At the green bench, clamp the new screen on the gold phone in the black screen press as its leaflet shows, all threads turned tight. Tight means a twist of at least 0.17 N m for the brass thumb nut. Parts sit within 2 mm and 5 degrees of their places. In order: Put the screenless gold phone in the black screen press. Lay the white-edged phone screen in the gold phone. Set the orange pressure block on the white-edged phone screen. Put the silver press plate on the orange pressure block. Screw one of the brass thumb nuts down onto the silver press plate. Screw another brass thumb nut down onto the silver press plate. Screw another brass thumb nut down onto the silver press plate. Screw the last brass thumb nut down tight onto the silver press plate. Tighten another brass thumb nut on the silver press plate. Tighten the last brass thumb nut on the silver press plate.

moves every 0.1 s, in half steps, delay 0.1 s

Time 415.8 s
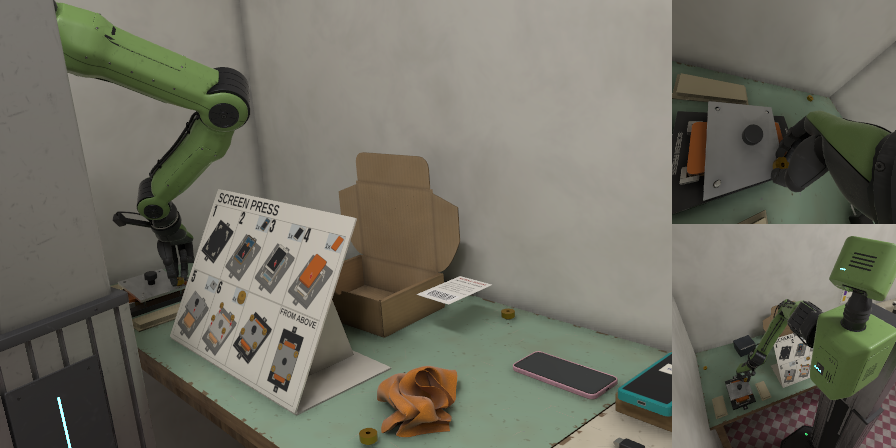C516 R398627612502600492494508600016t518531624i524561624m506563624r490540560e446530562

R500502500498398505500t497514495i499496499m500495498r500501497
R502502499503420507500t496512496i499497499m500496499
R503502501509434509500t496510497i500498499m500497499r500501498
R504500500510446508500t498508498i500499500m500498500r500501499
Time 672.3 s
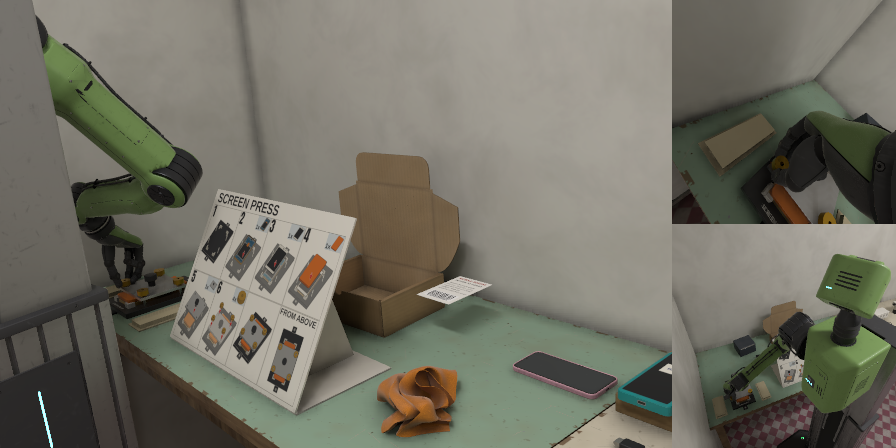C516 R367627619496600494552508585016t516530624i524561625m506560624r490543556e417562561

R499500498t499499500i501500500m501501500
Rt499498500i501502500m500502500
Rt500497500i501503500m500503500
Rt500497500i500504500m500504500
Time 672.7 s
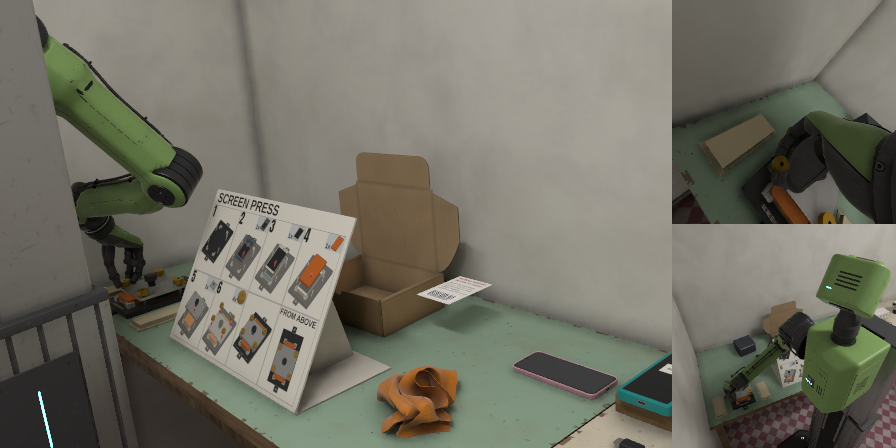C516 R367627619496600494552508585021t516528625i525563625m506563625r490543556e417562561

Ri499505500m500505501r500498504
Ri499503500m500503501r500497506
Ri499501500r500498507
R500500500r500500506
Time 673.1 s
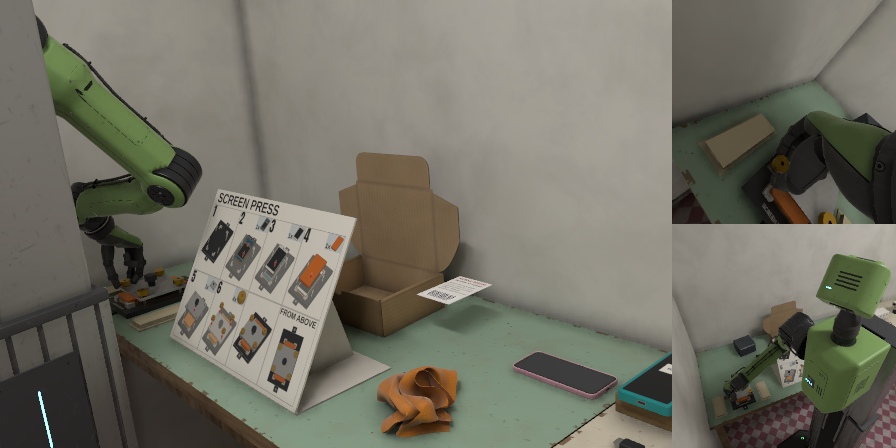C516 R366627619496600493552508585027t515525625i524568625m506567625r490540561e417562561

Rr500500504
Rm500501500
Rt500501500r500500501
Rm501502500
hold
R500500500500504500500t499499500
